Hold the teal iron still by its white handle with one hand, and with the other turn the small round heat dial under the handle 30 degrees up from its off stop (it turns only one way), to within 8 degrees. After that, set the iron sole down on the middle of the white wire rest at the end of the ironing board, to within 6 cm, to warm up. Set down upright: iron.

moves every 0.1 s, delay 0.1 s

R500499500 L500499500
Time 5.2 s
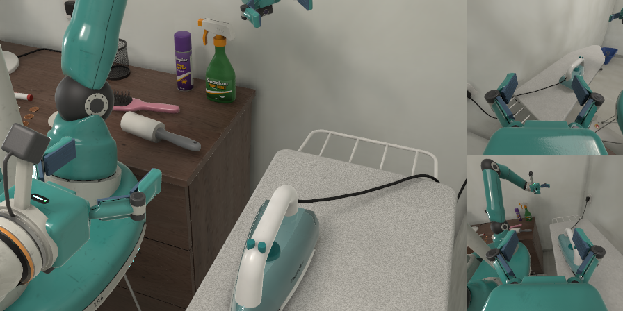C536 R470579361540507591591509460096e392544342 L525585486539507408409517463096e451547503

R502500503499502501500 L500498494502502500500
R506501506497506503494 L500496485506504501496
R510501510495510504500 L499494476510507502500
R513502513494513506495 L498492468512509502493
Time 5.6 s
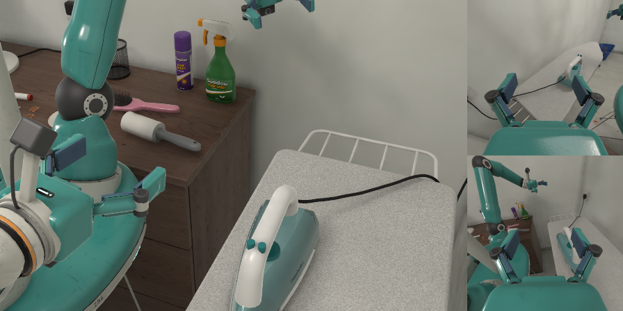C536 R472580363545511589588510454090e390543344 L525585482535513407407518468096e450547502

R514504514494515507500 L498492464514510502500
R514505514494516507496 L497492464516510502500
R514505514493516506500 L496491463516510502500
R513505515493516506496 L495491462516509501495
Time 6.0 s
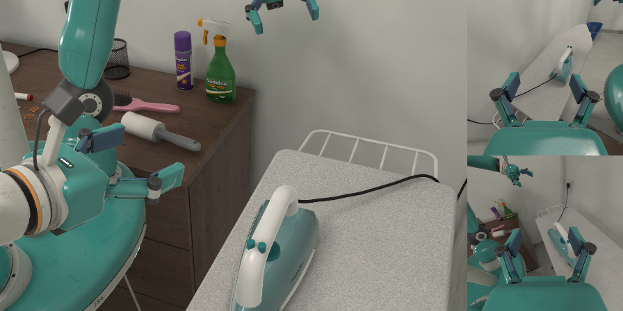C536 R478582369561523576575513435083e382542350 L524582466520534408403519486089e447544497

R513506515494517505500 L495492461516509501500
R512507515494517504496 L494492460516509501496
R512507514494517504500 L494492458516509500500
R513506514495517504496 L495492457516509499497
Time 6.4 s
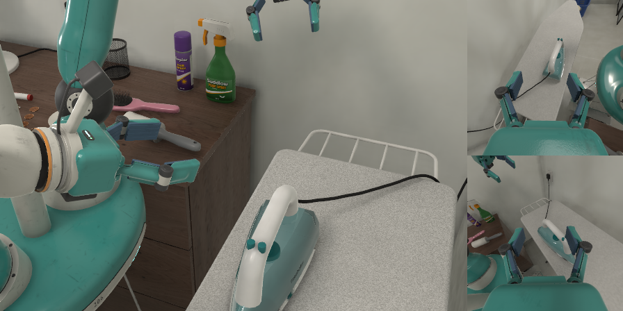C536 R484585376575534557557511418075e373543353 L522579449507555417402519504081e446543495

R513506514495518503500 L495492455516508499500
R513507514496518502495 L495493453516508499497
R514508514497518500500 L493493452516507498500
R514509515497518500496 L493494451516507497497
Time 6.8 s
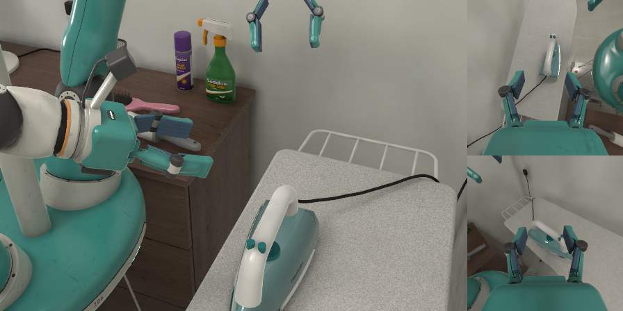C536 R490588382585540533533507406066e372544349 L520576430498574433404517521075e452543491

R512510515497518499500 L493494452516506496500
R511509514497517498500 L492494452516505496500
R508506512497514497500 L492495458514503495500
R505503509497511497500 L492496468510502496500
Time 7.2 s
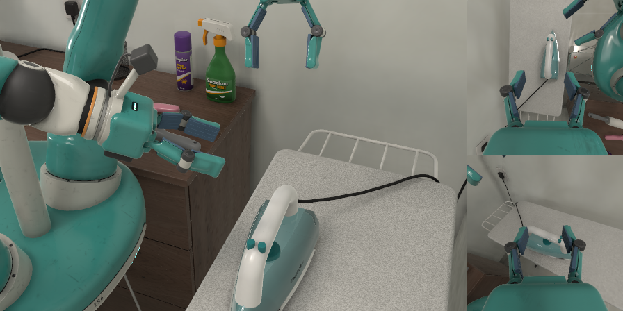C536 R495593388591540509509502400062e383542349 L518574409498588453407515533072e461544477

R502501506498507497500 L494497481506501497500
R500500504499502498497 L497498493
hold
R500498500500500500500
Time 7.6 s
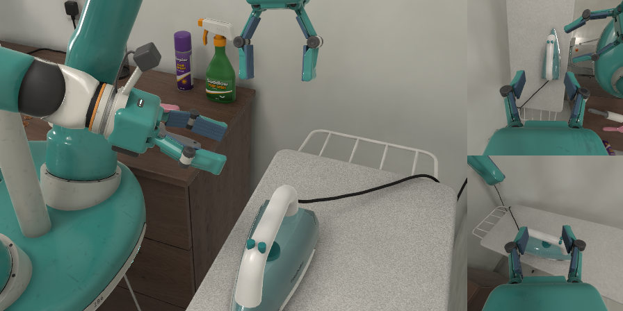C536 R496594390593537500501500400062e390540352 L516573402501592461408516535072e464544468

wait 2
R499499500
hold
L500498500
R499498500
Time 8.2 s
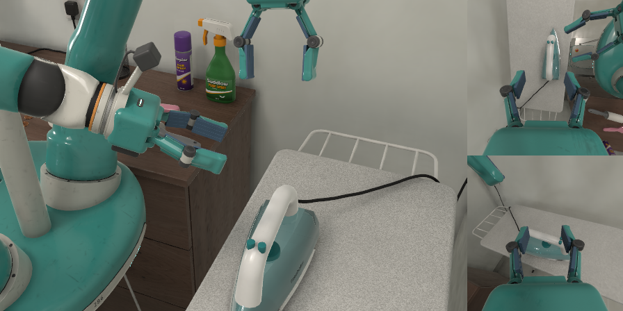C536 R496594390593537500500500400059e389541352 L516573402501592460408516535072e464544468

L500498500
hold
hold
hold
R499501500 L499501500
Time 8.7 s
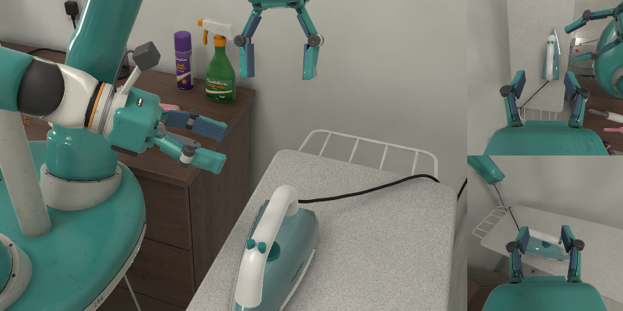C536 R496594390593537500500500400059e389541352 L516573402501592460408516535072e464544468

R499505500e500507500 L499506500e500507500
R500512500e500514500 L500512500e500515500
R500518500e500520500 L500518501e500520500
R500523500e502521501 L500522500e500521501
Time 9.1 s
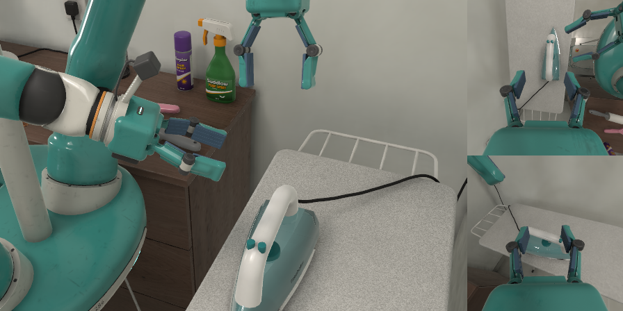C536 R496598390593537500500500400059e389543352 L516577402501592460408516535072e464547468

R499526500e503521501 L499526500e499521502
R499524500e502521501 L499523500e500521501
R500520501e501521500 L499520501e500521500
R500519501e500521500 L500519500e500521500
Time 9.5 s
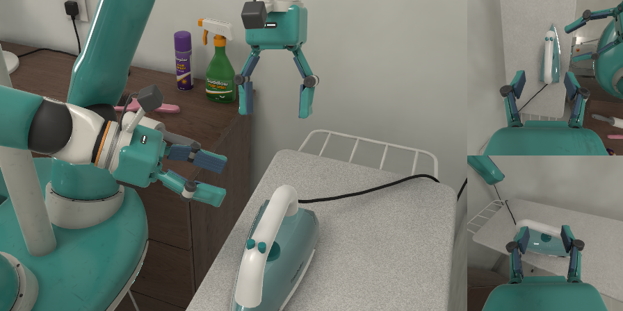C536 R496609390593537500500500400059e390552353 L516588402501592460408516535072e464556469

R500519500e500521500 L500519500e500521500
R500519500e500521500 L500519500e501521500
R500519500e499521500 L499519500e500521500
R499520500e500521500 L499520500e500521500
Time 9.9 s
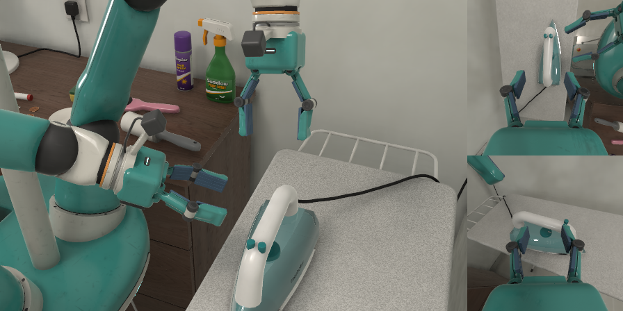C536 R496619390593537500500500400059e390564353 L516598402501592460408516535072e464568469

R499520500e500521500 L499520501e500521500
R499519500e500521500 L500519501e500521500
R500519500e500521500 L500519500e501521500
R500517500e499521499 L500517500e501521498
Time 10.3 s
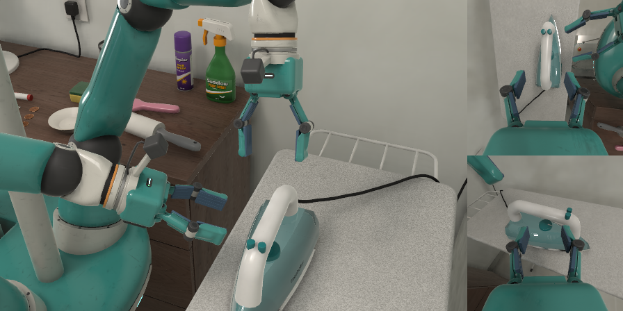C536 R496627390593537500500500400059e390571353 L516606402501592460408516535072e464574469

R500512500e497520499 L500512500e501520497
Re497512499 L499505500e501512498
R499500501
hold
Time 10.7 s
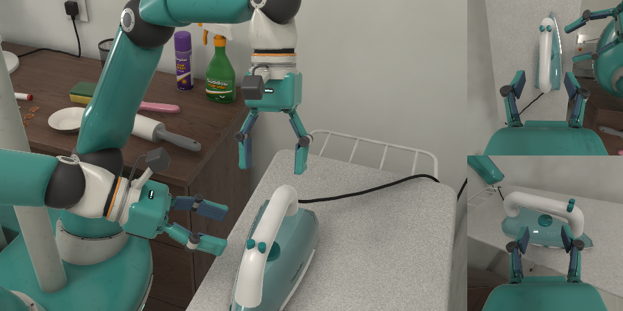C536 R496631390593537500500500400059e389578352 L516610402501592460408516535072e464582468

hold
hold
L500508497500500500492
L500517493500500500482
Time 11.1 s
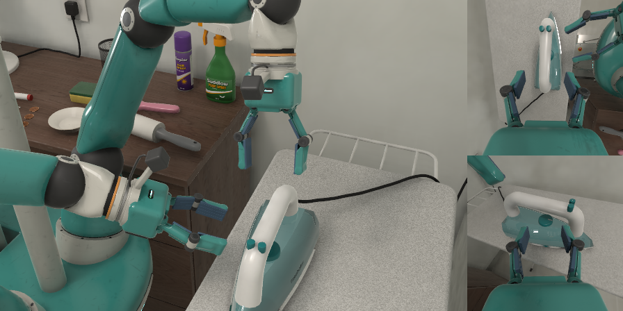C536 R496631390593537500500500400059e389578352 L516611402501592460408516535072e464582468

L500525490
R501500500500500500497 L499528488500500500478
R505504500500500498497 L499526489
R511508500500500497500 L500521491500500500495
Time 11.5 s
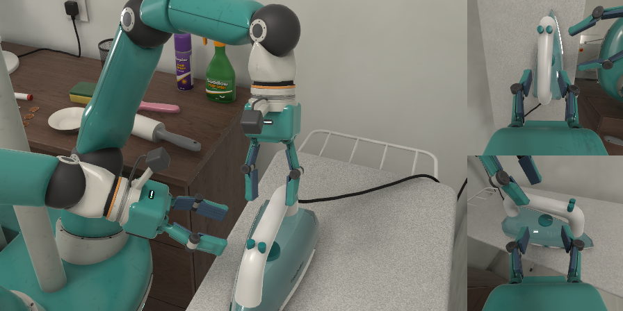C536 R496631390593537500500500400059e389578352 L516622397500592461408515535048e464582468

R517512500500500495496 L500517493
R521514500500500494500 L500513495500500500460
R522512501500499494500 L500507497500500500460
R521507501500500495500 L500502499500500500461
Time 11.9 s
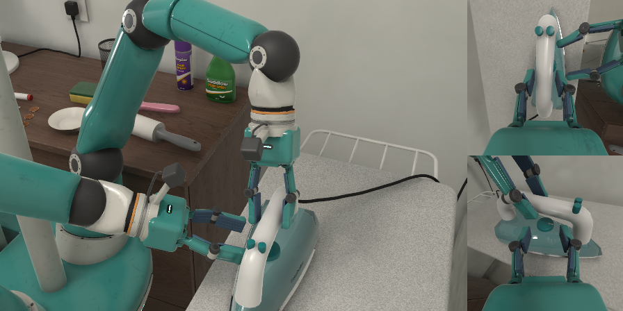C536 R504637390595530500500500400053e399577356 L516629394500592461408515535034e465582468

R517503500500500496500
R514502500500500497500
R512501500500500498500
R511500500500500498500
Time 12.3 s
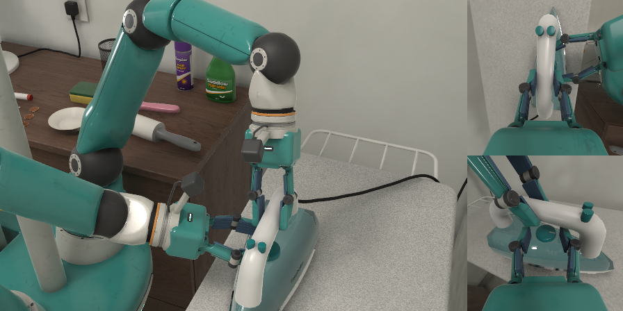C536 R512639390597525501501500400053e409578359 L516629394500592460408515535029e465582467

hold
R502499500
R500499500
R500499500500500500480
hold
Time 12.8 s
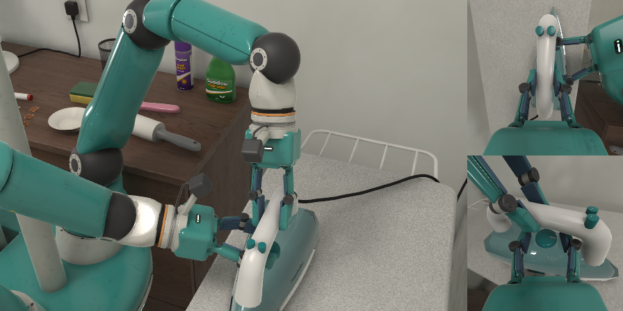C536 R514639390597524501501500400053e412578360 L516629394500592460408515535029e465582467

hold
hold
hold
hold
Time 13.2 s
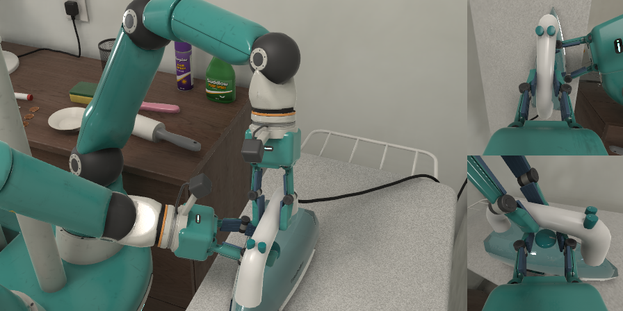C536 R514639390597524500500500400040e412578359 L516629394500592460408515535029e465582467

hold
hold
R500499502500503500500
R500499502500507500500
R500499502500510500500
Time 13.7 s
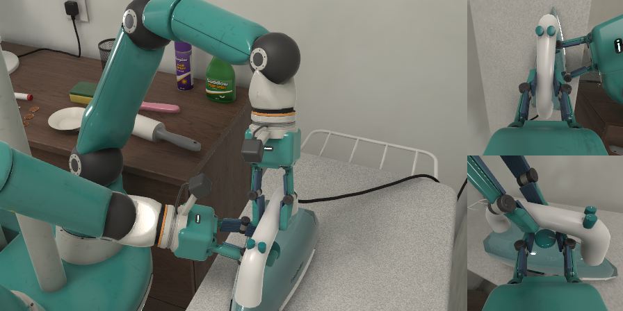C536 R514639390597524499498500400040e412578360 L516629394500592460408515535029e465582467

R500499502500512500500
R500499502500514500500
R500499502500514500500
R500499501500514500500
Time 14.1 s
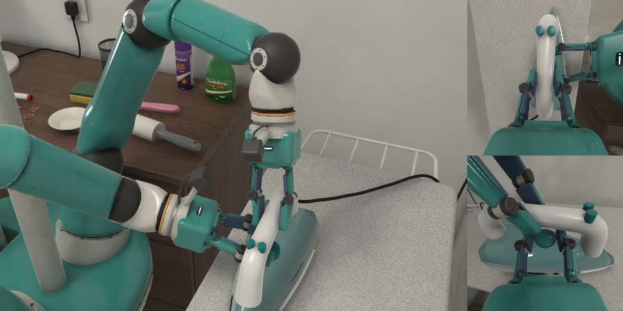C536 R514639390595524481481500402040e416578366 L516629394500592460408515535029e465582467

R500499501500514500500
R500499501500514500500
R500499501500513500500
R500499501500510500500
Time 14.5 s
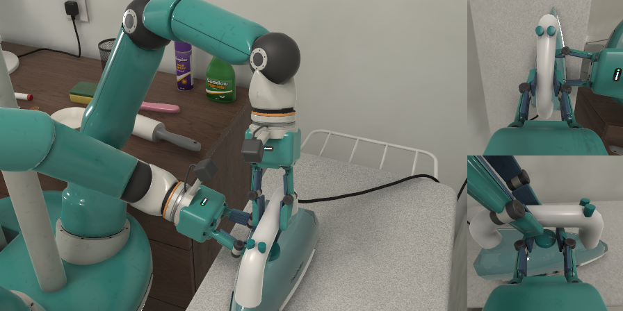C536 R514639390589524462461500408040e421579374 L516629394500592461408515535029e465582467

R500499501500506500500
R499499501500503500500
hold
hold
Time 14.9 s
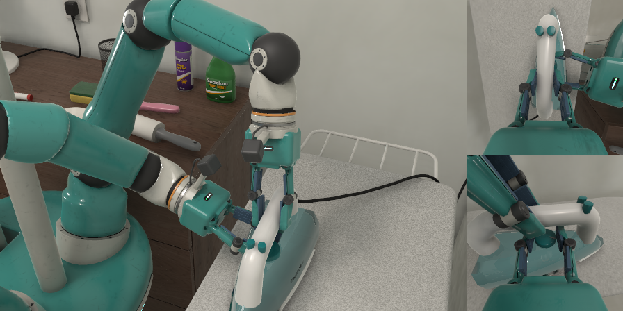C536 R514639390585524453452500412040e424580378 L516629394500592461408515535029e465582467

R499499501500500500513
hold
hold
hold
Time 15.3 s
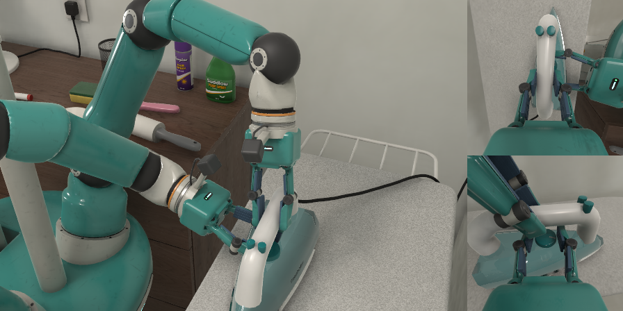C536 R514639390585524453452500412048e424580378 L516629394500592461408515535029e465582467

R499499500500499500500
R496498501500496501500
R491497502501492502500
R487495503501488503500
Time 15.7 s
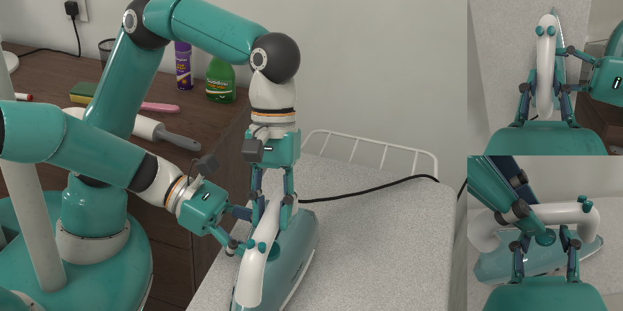C536 R513639391586525456455500411053e423580377 L516629394500592460408515535029e465582467

R484494503501486504500
R484493501502484505500
R484492499502484505500
R485490497501484506500
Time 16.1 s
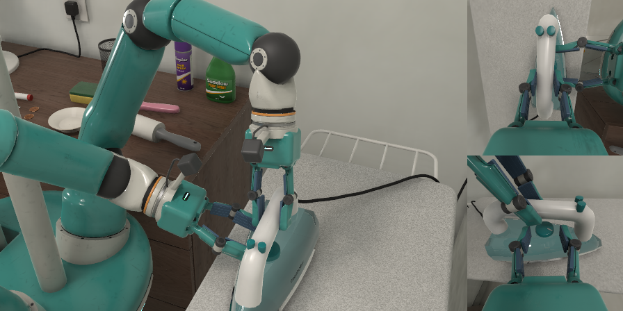C536 R507637391592531476475500403053e412577368 L516629394500592460408515535029e465582467

R485489496501484507500 L499499500500500500500
R483486496501485508500
R482484496501487509508
R483480497501491510500
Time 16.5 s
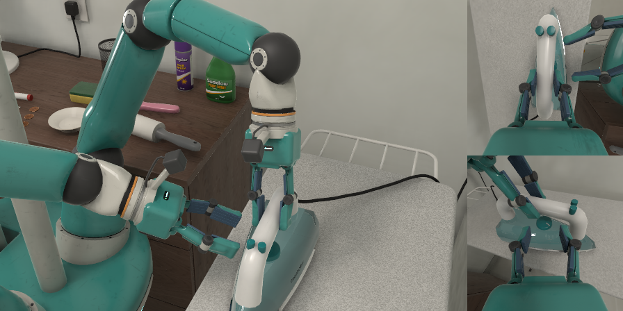C536 R500633390591541497498499400053e395577355 L516629394500592460408515535029e465582468

R483477498501495511500
R484478500500497511512 L499495501
R486481501500498510500 L501484504500499500500
R489486501499499508500 L504472511500496500500
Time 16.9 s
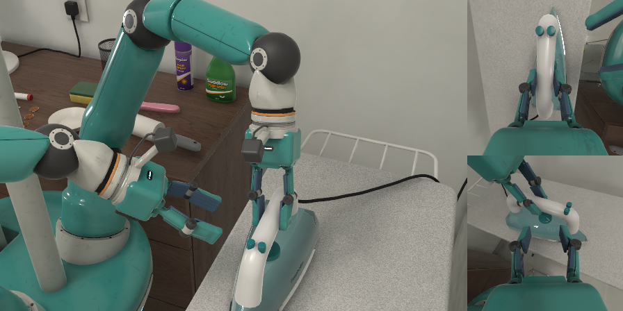C536 R493624389584554504505501400053e384579350 L516629394500592461408515535029e465582467

R493492501 L511464522498492499500
R497497501500500501500 L517464535498488499500
L522476544498486499500
L523488546499485499500
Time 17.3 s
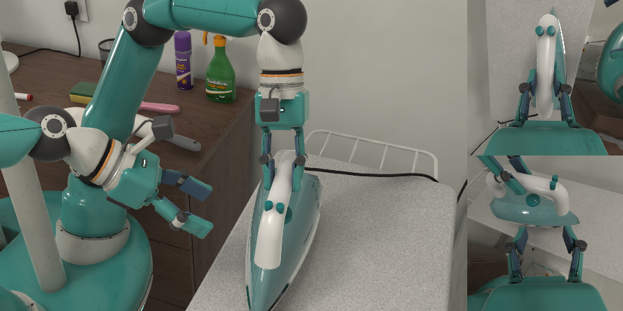C536 R491621389581559505505501400065e383580349 L522617406505592462404514523029e464582470

L522495547499484499500
L522495547499484500500
L523495547499485500500
L523495547500485499500
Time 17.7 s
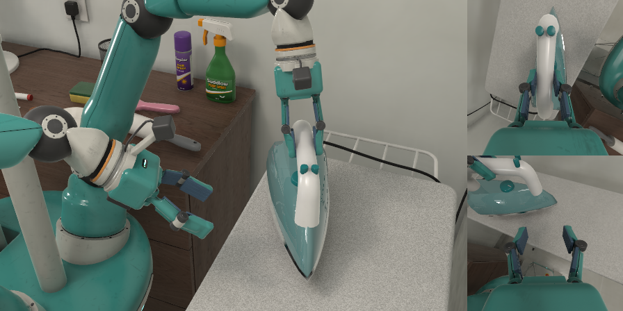C536 R491621389581559505505501400065e383580349 L532617426514592463401515500029e462582479

L523495547500484499500
L522494547499484499500
L522494547499484499500
L522495547500484499500
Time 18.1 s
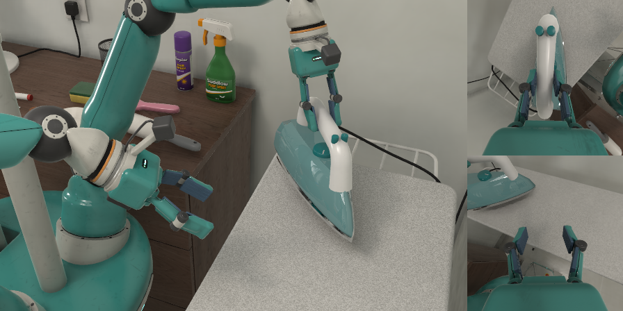C536 R491621389581559505505501400065e383580349 L542617446522592467404515477029e462583484

L522495547500484500500
L522495547500484500500
L523495547500484499500
L522495547500485499500
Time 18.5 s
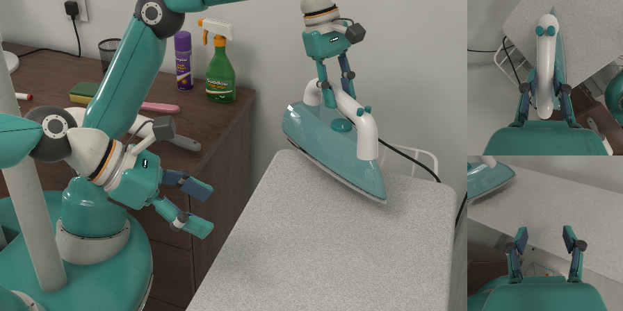C536 R491621389581559505505501400065e383580349 L553617469529592475413515453029e468586487

L522496546499484499500
L522499545500484499500
L521505543500485498500
R498499500 L516510536500488499500
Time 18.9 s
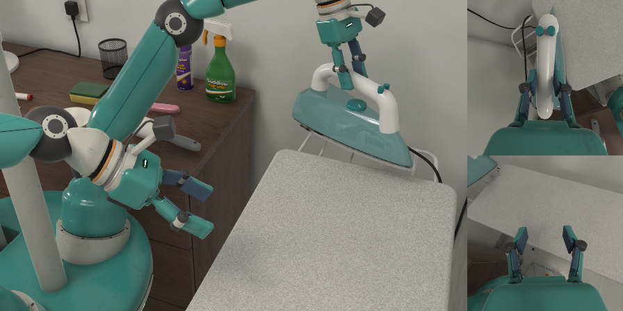C536 R491621389581559505505501400065e383580349 L562618486534592481424515436029e475591489

L509514523500492499500
L503513510
L499504503
L497496501
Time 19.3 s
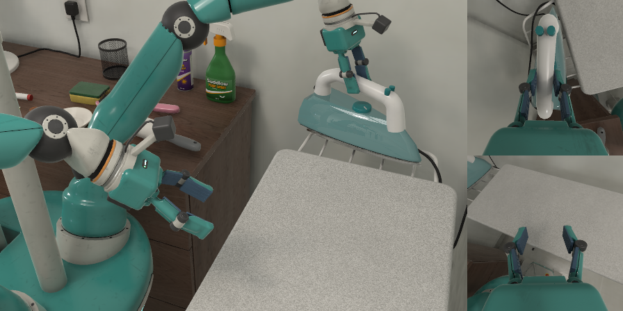C536 R491621389581559505505501400065e382580349 L566626495536592485431515429029e477594492

hold
L498494499500499499500
L498494499
hold
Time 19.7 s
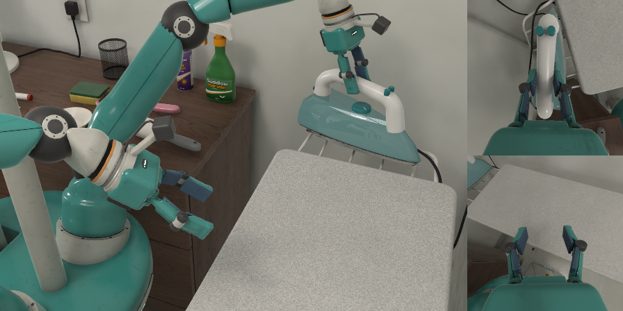C536 R491621389581559505505501400065e382580349 L566626495536592485431515429029e477594492

hold
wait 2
L498493500
L497493500
hold
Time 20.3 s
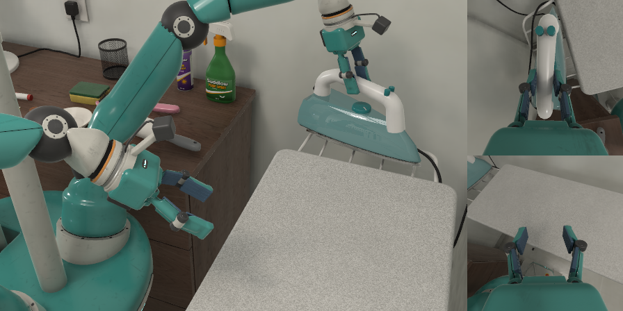C536 R491621389581559505505501400065e382580349 L566626494536592485431515429029e477593492

hold
L498494501
hold
L498499501
L498505501499500500500
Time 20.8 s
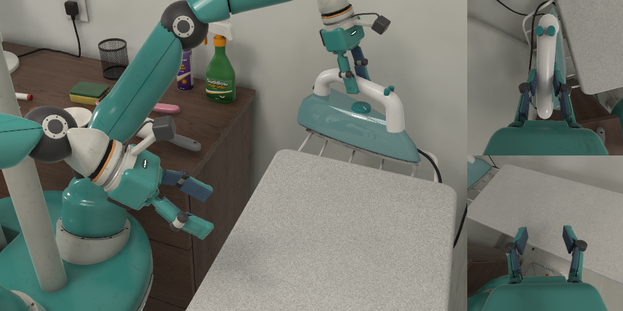C536 R491621389581559505505501400065e382580349 L566626494536592485431516429029e477593492

L498509501
L499509500
L498506500
L497503500
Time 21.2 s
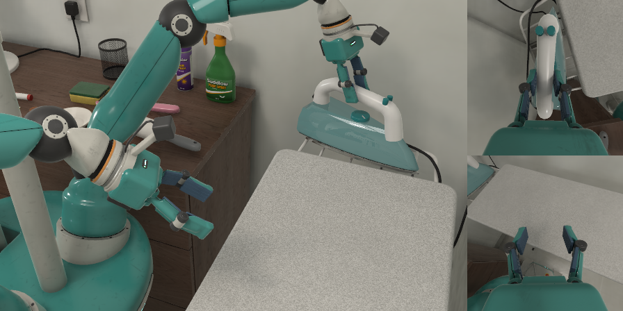C536 R491621389581559505505501400065e382580349 L566632495536592484431515429029e476593493

L497500500
L498497500
hold
L498497501499501500500
